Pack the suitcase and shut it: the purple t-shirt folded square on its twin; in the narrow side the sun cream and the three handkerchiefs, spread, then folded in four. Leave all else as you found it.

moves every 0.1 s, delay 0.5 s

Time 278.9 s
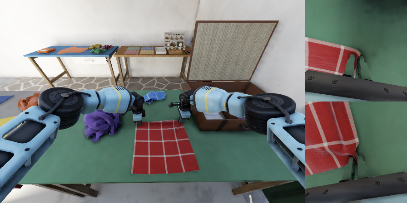C541 R544644358500600501494499600006e578556297 L470643353500600501494499600005e428553299 E500541

hold
hold
hold
hold
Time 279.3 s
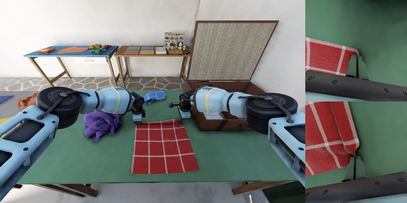C541 R544644357500600501494499600002e579556297 L470643352500600501493499600003e427553299 E500541

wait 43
R501503498
hold
hold
L499503498
R501502499
hold
hold
R501498494501500500500 L500499494501501500500
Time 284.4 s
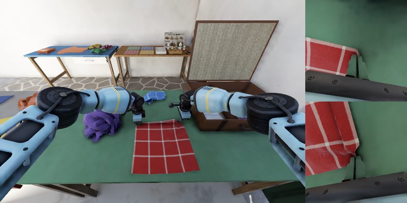C541 R544644357500600501494499600002e579556297 L470643352500600501493499600003e427553299 E500541

R501494489503500500500e515484497 L500495489503501500500
R501488485504500500500 L500489485504500500500e482486499
R501484481503500500500 L500484482503500500500e480487498
R502481479503500500500 L500481480504500500500
R502479478504500500500 L500479479505500500500
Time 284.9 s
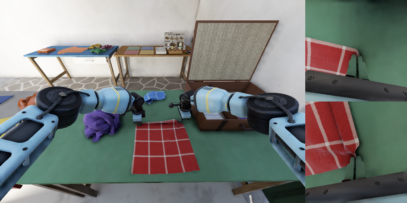C541 R544644357500600500494500600002e579556297 L470643351500600500493500600003e427552299 E500541

R502477476505500500500 L501478477505500500500
R502477475505500500500 L500478476504500500500
R502479474505500500500 L500480475504500500500
R502482474505500500500e522493486 L501482475505500500500
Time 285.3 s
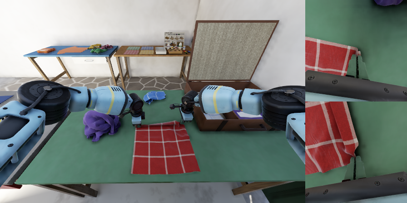C541 R544639350500600505494495600002e587547295 L470638345500600505494495600003e420547299 E500541

R502486475505500500500e523497485 L500487475505500500500
R502491475505500500500 L501492475505500500500e490494496
R502500474505500500500 L501500474505500500500e491502498
R502509473505500500500 L500509474506499500500e499506501
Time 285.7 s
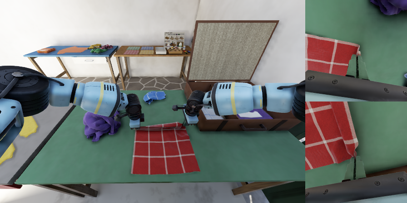C541 R545629340500599513494487599002e597537290 L471629335500599513494487599003e413536297 E500541

R502515474505500500500e514517492 L501515475506500501500
R502518475505500499500e513524493 L501518475505500501500
R502518476506500499500e508520495 L501517476505500500500
R502518476505500500500e506515496 L500517476504500500500
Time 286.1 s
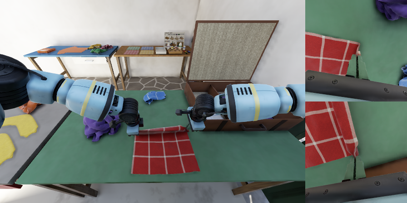C541 R545623330499598520494480598002e606534284 L471623326500598520494480598003e409529294 E500541

R501516477504500500500e506515496 L500515478504500500500
R502514479504500500500e507522493 L501514479505500500500
R502513480504500500500e508524491 L501513480505500500500
R502513480504500500500 L501512480504500500500
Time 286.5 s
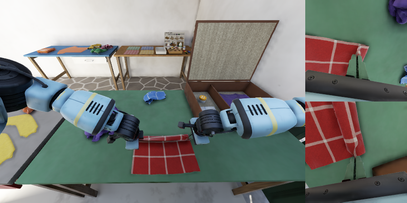C541 R546628317500596529494471595002e611540280 L472628313500595530494470595003e410532295 E500541

R501510483504500500500 L501509483503500500500e501523501
R501508486504500500500 L500508486503499500500e496527500
R501504492 Le497517499
L500501498
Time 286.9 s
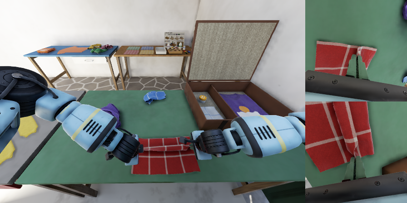C541 R547634308500593536494465593002e615547278 L472634304500593536494464593003e413538297 E500541

hold
hold
R500502496 L499502499
R501504492 L499503498
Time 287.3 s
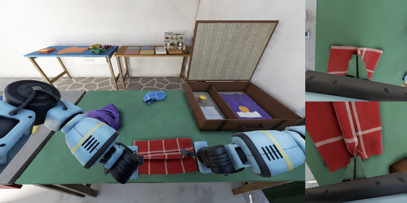C541 R547639300499591542494458591002e616555275 L473639296500591542494458591003e414548297 E500541

R501505490 L500503497
R501504491499500500507e502508496 L500503498499500500507
R501503494494500499500 L499503498494500500500
R500502497488500499516 L499502498488500501511
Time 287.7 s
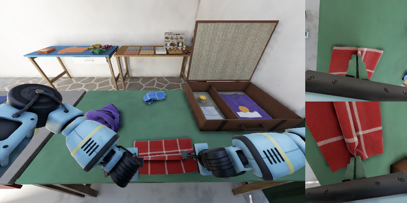C541 R547640299499591543494458590002e616555275 L473640295500591542494458590003e414549297 E500541

R499500499485500500500 L500500499486501500500
R500501498485500500500 L500501498485500500500
R500501497487500500500 L500501497487500500500
R499501494490500501500 L501501494490500500500
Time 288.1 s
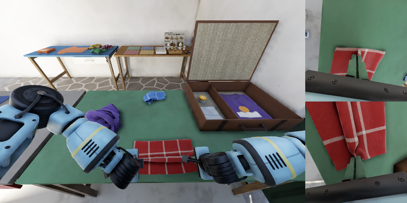C541 R547641296499591542494458590002e617558274 L473641294500591542494458591003e414550297 E500541

R500501491491500500500 L501501491491500500500
R501501489491500500503 L500501489491500500500e500498500
R500501488491500500500 L500501488491500500500
R500500487491500500500 L501501486491500500500
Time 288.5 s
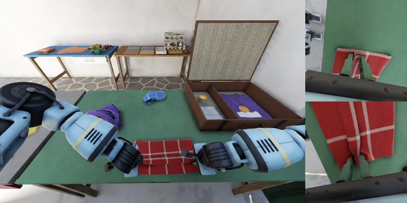C541 R548642294500597526494474596018e616554275 L472641294500597526494474596019e411547297 E500541

R501500486e500497500 L501501484
R501500484498500500500 L501500482498500500500
R501500482 L501500479
R501501481 L501500479
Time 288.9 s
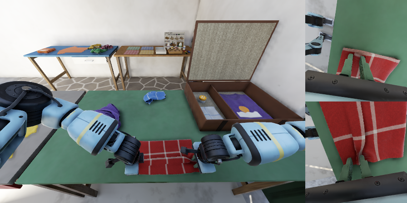C541 R548642291500600509494491599021e616553276 L473642290500600509494491599019e410546296 E500541

R501500485 L500500483
R501498490500500500504 L500498489500500500507
R503490495 L498490495
R505479499500500500505 L495480500500500500508e493482498
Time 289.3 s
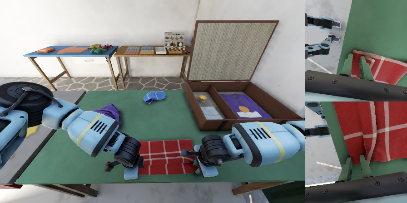C541 R548642285500600500494500600021e616552276 L473642284500600500494500600019e410547296 E500541

R506471502 L491471503e488474496
R507468502500499500504 L489468504e483473494
R506471504500493500500e508480490 L487472505500498500500e481477492
R505475506500488500505 L486477507500496500504
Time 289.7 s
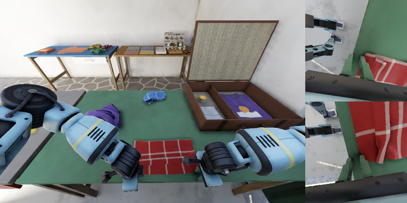C541 R548642279500600500494500600021e618553274 L474642276500600500494500600019e411549297 E500541

R505479509500485499500 L484480509500495500500
R505481512500485499505 L482480511500494500500
R505480515500485500500 L480480513500494501500
R505481516500484500504 L478482514500495501504
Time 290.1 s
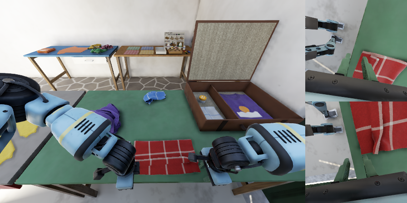C541 R550632278500600500494500600034e622547270 L471632276500600500494500600031e406539295 E500541

R505483517500484500500 L478483514500495500500
R504484518500485500505 L478484515500494500500
R504485519500485500500e498489500 L478485515500494501500
R504486518500485500504 L479487514500495501505e481492483
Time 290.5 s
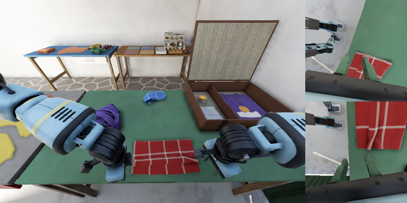C541 R553621282500600501473499596044e624540267 L463621280501600500486500599035e395532290 E500541

R504489516500485500500 L481489513500495500500e484493484
R503491515500484500505 L483490512500494500500
R502494514500484500500 L485494510500494500500
R501496511500486500500 L488496508500495500500
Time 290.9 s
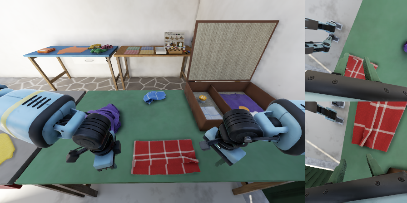C541 R555613289500600500451500587053e625536265 L454613286501600500478500598039e384527281 E500541

R501498506500492500500 L494498505500497501500
L498500502500499501503
hold
L500500500
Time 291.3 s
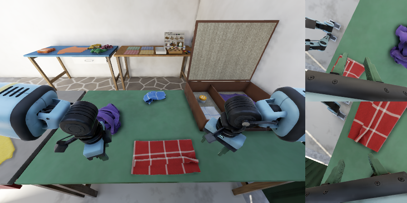C541 R557607297500600500432500573062e624533265 L445607291500600500470500595044e376525274 E500541

hold
hold
R500500500500499500500
hold
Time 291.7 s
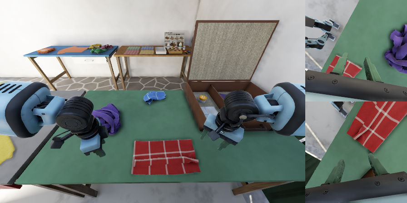C541 R557606300500600500423500564062e624532265 L442606293500600500465500594045e374525272 E500541

hold
R496504503500507500494 L509504504500502500496
R492507506500513500489 L518507508500504500493
R491510509500515500500 L523510510500505500500
R490512510500515500495 L525512512500505499497
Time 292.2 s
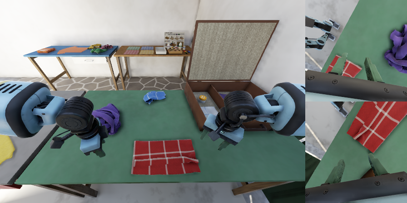C541 R557606300500600500423500563062e624532265 L442606294500600500465500594047e374525272 E500541

R488514510500515500500 L527514512500505499500e529506522
R487516510500514500494 L529516513500505500497e530504522
R487517511500514500500 L530517514500505500500
R488519511500515500495 L529519513500505500497
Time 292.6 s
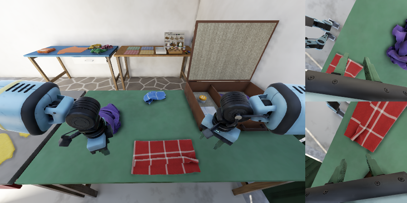C541 R555608301500600500431500572051e622533268 L447608296500600500469500595040e378525276 E500541

R487518511500515500500 L528518513501505499500
R488519510500514500494e485507514 L526519512501504499497
R489520510500514500500e487507512 L523519511500504500500
R491520509500515500495 L520520510500505500497
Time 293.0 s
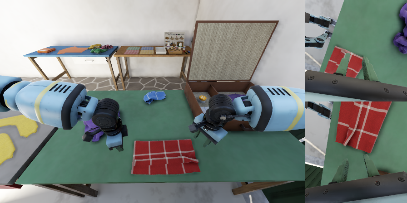C541 R551614306500600500447500584040e617535274 L458614301500600500475500597034e390528286 E500541

R492519507501515500500 L516519509500505499500
R493519506501513500500 L512520507500505499500
R494519505500508500500 L508520505
R495520504 L505520504e510511503
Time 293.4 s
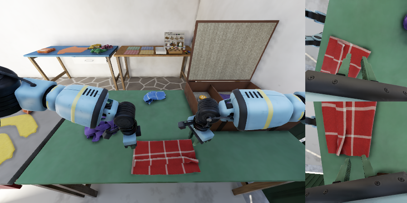C541 R545623311500600500469500595029e610538281 L471623307500600500483500599028e403534293 E500541

R497520503 L503519503e509509502
R499519502 L502518502
R499516501 L501515501
R500512500 L500511500
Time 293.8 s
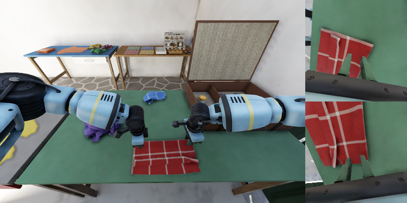C541 R541632314500600500489500599024e605543285 L477632311500600500490500600025e411541297 E500541

R500508500 L500507500
R500506500 L500505499
R500504496 L500503496
R500501492 L500502493
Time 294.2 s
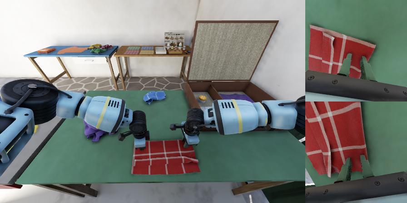C541 R540640315500600500490500600024e602548287 L478640313500600500490500600025e415546298 E500541

R500501485 L500502487
R501501480 L499502480
R501501475e507498496 L499502475
R501501471e507498496 L499502472
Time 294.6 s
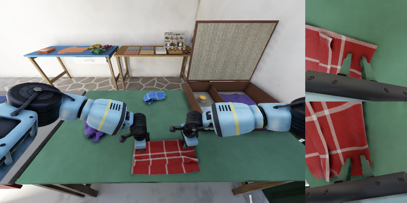C541 R540644315500600500490500599024e601551288 L478643313500600500490500600025e415548298 E500541

R501501468e508500495 L499502470e501498501
R501501467e508502495 L499502469
R501501468e507503495 L500502469
R500501469e505504496 L500501470
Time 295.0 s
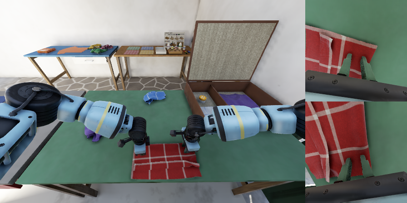C541 R540644308500600500490500599024e603551287 L479643306500600501490500600025e415548298 E500541

R500501472e505505496 L500501473
R501501477e504504497 L499501478
R501501483e502503498 L499501484
R501501489e501502499 L500501490
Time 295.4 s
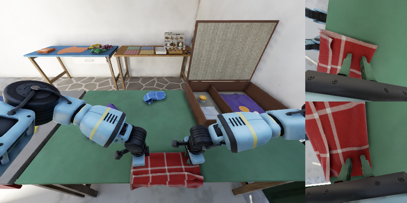C541 R540644297500600501490499599024e606550284 L479643295500600501490499600025e415547298 E500541

R500501494 L500501494
hold
hold
L500501500
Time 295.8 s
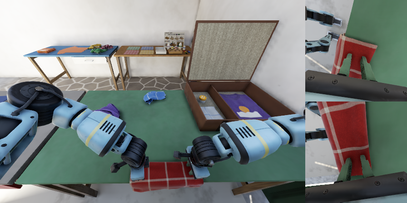C541 R540644284500600500490500599024e608552283 L479643284500600500490500600025e416548298 E500541

R500501503 L500501503
R500501507 L500501507
R500501513 L500502513
R500501519 L500502518
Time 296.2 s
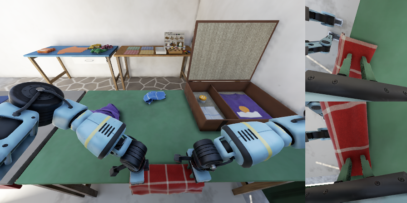C541 R540644282500600500490500600024e608552283 L479643282500600500490500600025e416548298 E500541

R500501524 L500501524
R500501528 L499502529
R500501531e493495505 L499502532
R500501534e492495506 L499502533
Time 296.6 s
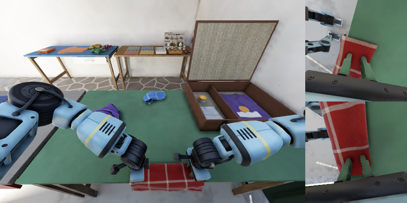C541 R540644284500600500490500599024e608552283 L479643284500600500490500600024e416548298 E500541

R499501535e492498506 L500502535
R499501535e491500506 L500502536
R500501535e491500506 L500502535
R500501535e490501506 L500502534
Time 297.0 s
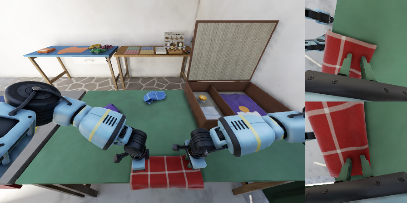C541 R540644294500600500490500599024e607551284 L479643294500600500490500600024e415547298 E500541

R500501532e490501506 L500502532
R500501529 L500502529
R500501525 L499502525
R499501520 L499502521
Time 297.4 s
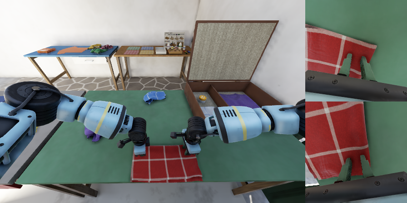C541 R540644309500600500490500599024e603550287 L478643308500600500490500600024e415548298 E500541

R500501511 L500502512
hold
L500502501
R500501500
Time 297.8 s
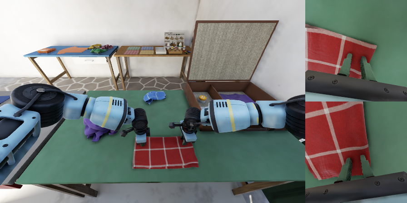C541 R540644322500600500490500599024e599551289 L478643321500600500490500600024e417549298 E500541

R500500500 L500501501
R500491500 L499494501
R499481499 L499485501e497487500
R498476499 L498478500
R499478498500499500503 L498477499
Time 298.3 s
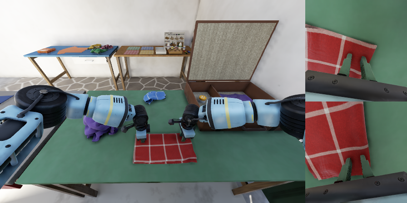C541 R540644326500600500490500599024e597551290 L478643325500600500490500600024e418551298 E500541

R498485497500494500500 L496480500500499500500
R496492497500488500506 L495483500500498500503
R495495497500485500500 L492484499500497500500
R493494496500485501503e497494501 L491484498500497500500
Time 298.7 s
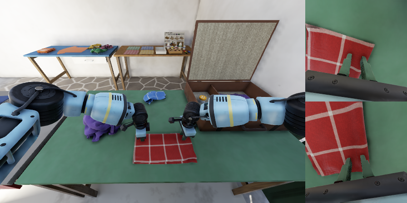C541 R540638325500600500490500599024e598549289 L478639325500600500490500600025e417548298 E500541

R492495495500485501500 L489484498500497500500
R491496495500485500504 L487485496500497500504
R490497494500484500500 L484486496499497501500
R488495495500484500503 L483484496500497501500
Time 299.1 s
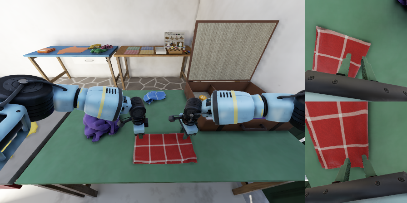C541 R539633324500600500478500598031e599545289 L476630325500600500488500599028e414542297 E500541

R488496494500485500500 L483485495500497500500e483486492
R487497493500485500503 L481486495500498500503
R487497494500485500500 L480486495500498500500
R486497494500485500504 L480487495500497500500
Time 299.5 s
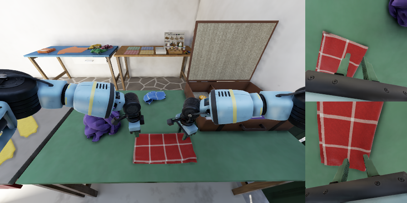C541 R535631322500600500456500590038e597544290 L471624324500600500484500599032e408538296 E500541

R486498493500485500500 L480487495500497500500
R486498493500485500503 L480488494499497500504
R486498493500485500500 L480488494499497500500
R486498494500485500503e489496505 L480490495500497501500e483492488
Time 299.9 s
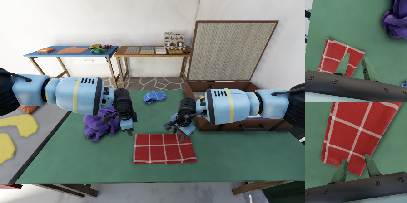C541 R529629320500600500436500577044e595543291 L463617322500600501480499598035e401533292 E500541

R486498494500485500500 L480491495500497501500e484493488
R486498494500485500504 L481491494500497500503e484493487
R487498495500485500500 L482491495500497500500e484495487
R489500495500485500503 L483494495500497500500e485499488
